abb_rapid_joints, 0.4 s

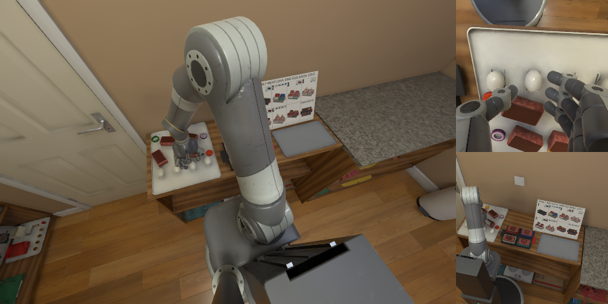R joints -14 23 11 124 -18 39 -66, 460 172 78, 0 0 -100, 7 100 0, 46, tips 0 -36 176, 30 34 178, 0 33 178, -30 34 178. Torso joints 793. Base. Camera 6 133 789, 51 -19 -84, -34 -94 0
MoveAbsJ [-13.7,22.9,10.9,124.0,-18.2,39.1,-65.8], vmax, fine, tool0;
g_MoveTo 46.4;
Set_thumb [0.0,-36.3,175.6];
Set_index [30.3,33.9,178.0];
Set_middle [0.0,33.5,177.6];
Set_ring [-30.3,34.0,177.8];
Set_torso [793.4];
Set_base [0.0,0.0,0.0];

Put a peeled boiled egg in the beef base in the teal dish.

MoveAbsJ [-13.9,24.1,10.7,124.1,-18.2,37.5,-65.0], vmax, fine, tool0;
Set_thumb [0.0,-36.6,175.5];
Set_index [30.3,34.1,178.0];
Set_middle [0.0,33.0,177.5];
Set_ring [-30.3,34.1,177.8];
